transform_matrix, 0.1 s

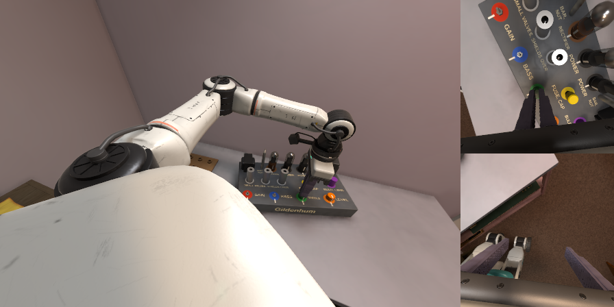R 330 -261 1092, 0 0 -100, 0 -100 0, 128. L 488 239 894, 0 0 -100, 74 67 0, 9. Base. Head 62 40. Camera 110 75 1337, 36 68 -64, 88 -47 0
right matrix: 1.000 -0.001 0.000 0.330 -0.001 -1.000 0.000 -0.261 0.000 0.000 -1.000 1.092; gripper: 0.128
left matrix: -0.672 0.740 0.003 0.488 0.740 0.672 -0.003 0.239 -0.004 0.001 -1.000 0.894; gripper: 0.009
base: 0.000 0.000 0.000
head: 1.081 0.697

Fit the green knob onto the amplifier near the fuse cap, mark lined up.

right matrix: 1.000 0.000 0.000 0.330 0.000 -1.000 0.000 -0.260 0.000 0.000 -1.000 1.092
left matrix: -0.672 0.740 0.006 0.488 0.740 0.673 -0.003 0.239 -0.006 0.002 -1.000 0.899; gripper: 0.033
